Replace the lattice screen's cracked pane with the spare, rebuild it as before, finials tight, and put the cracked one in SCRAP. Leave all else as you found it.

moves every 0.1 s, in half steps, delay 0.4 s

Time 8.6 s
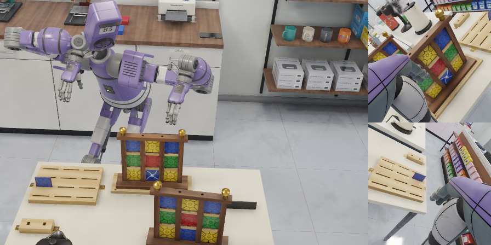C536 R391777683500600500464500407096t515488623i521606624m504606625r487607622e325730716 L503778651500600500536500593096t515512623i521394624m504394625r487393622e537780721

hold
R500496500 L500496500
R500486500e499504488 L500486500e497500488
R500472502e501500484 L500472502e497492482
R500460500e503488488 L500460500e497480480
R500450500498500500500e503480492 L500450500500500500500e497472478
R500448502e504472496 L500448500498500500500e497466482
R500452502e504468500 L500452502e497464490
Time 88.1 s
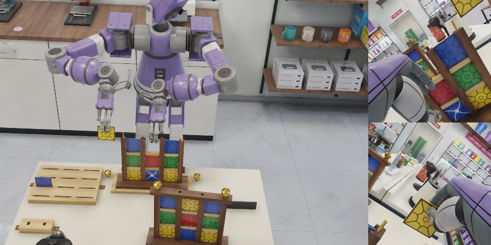C536 R436769608497590456500456410000t520565612i521576626m504576626r490538559e374742693 L484796631500591459500541591036t515479624i524428625m506427626r490460566e557743665

R423566493500500506500
R424568495500500506500
R428570495e493508518
R439576494500502504500
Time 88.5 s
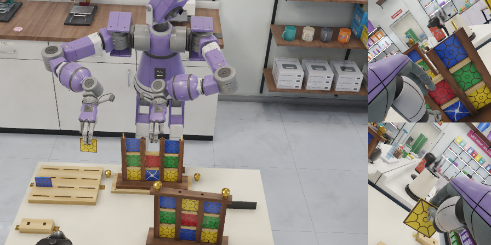C536 R419783606494590457502457410000t520565612i521576626m504576626r490538559e368745703 L484796631500591459500541591036t515479624i524428625m506427626r490460566e556742665

R452580495
R472584498500500502500
R488578499
R496562500
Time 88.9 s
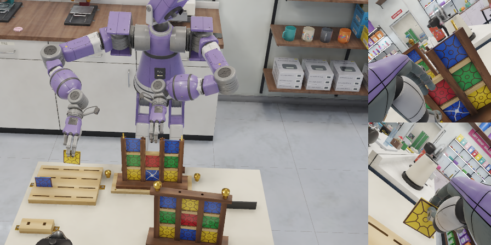C536 R402799605491590457504457410000t520565612i521576626m504576626r490538559e365747709 L483796631500591459500541591036t515479624i524428625m506427626r490460566e556742665

R498540500
R500524500
R502510500
R500504500
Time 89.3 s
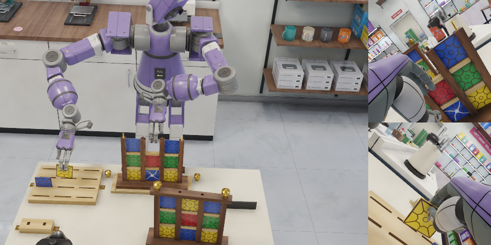C536 R395817604489590457505457410000t520565612i521576626m504576626r490538559e367755709 L483796631500591459500541591036t515479624i524428625m506427626r490460566e556742665

hold
R500500500
hold
hold
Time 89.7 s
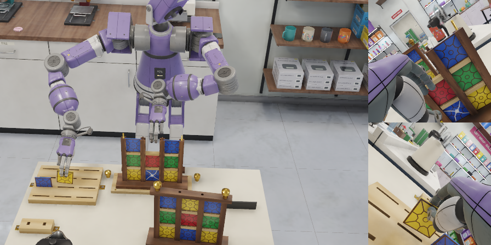C536 R395823604489590457505457410000t520565612i521576626m504576626r490538559e369758708 L483796631500591459500541591036t515479624i524428625m506427626r490460566e556742665

Lt502486500i497484500m498485500r500502493
Lt504470495i497481500m498483501
Lt505466491i497483500m498483501
Lt505471489i499491500m499487499
Li500494500
Li500495500
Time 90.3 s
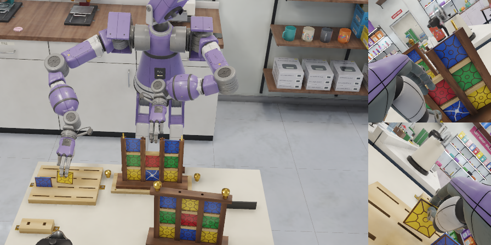C536 R394823604489590457505457410000t520565612i521576626m504576626r490538559e369758708 L483796631500591459500541591037t515476624i523424625m506424626r490461564e556742665

Li500497500
hold
hold
R502508500 L501502478
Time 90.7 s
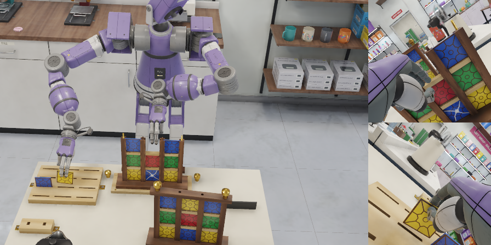C536 R394823604489590457505457410000t520565612i521576626m504576626r490538559e369758708 L483796631500591459500541591020t521440614i521406625m504404626r490462559e556742665

R504514498500500498500 L501504456
R502516494 L503506446
R499512492 L501508448e498494498
R502508494 L500516464
R502506496e503500492 L501524480
